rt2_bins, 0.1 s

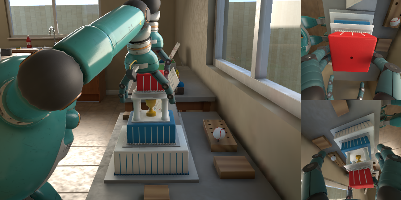R 406 -190 284, 14 33 -93, -92 40 0, 126, tips 0 -72 145, 12 71 147, -12 71 147. L 433 -26 316, 0 0 -100, 99 -12 0, 85, tips 0 53 146, 12 -49 147, -12 -49 147. Base. Camera 342 -928 474, 10 96 -26, 99 -10 -2

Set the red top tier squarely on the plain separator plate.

0 128 128 128 128 128 128 1 128 128 128 128 128 128 128 128 128 128 128 126 128 128 128 113 128 128 128 128 128 128 128 128 128 128 128 128
